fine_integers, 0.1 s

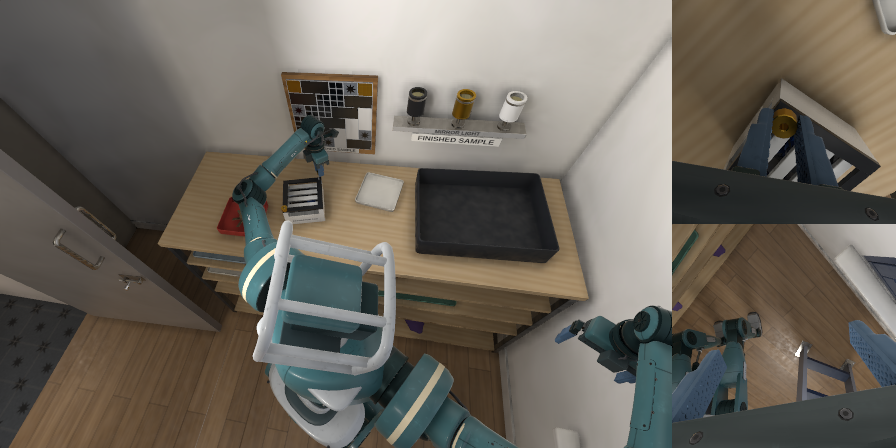R 362 -441 283, 0 0 -100, 0 -100 0, 110. L 479 484 132, 0 1 -100, -37 -93 -1, 20. Base. Camera -67 -175 1055, 37 41 -84, 66 -75 -7
36166,-44131,28294,31414,-19,-1,11000,47940,48377,13184,-30770,5974,63,2047,0,0,0

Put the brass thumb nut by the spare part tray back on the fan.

36145,-44121,28314,31413,-18,0,11000,47817,48435,12847,-30758,6009,54,43,-9,20,2
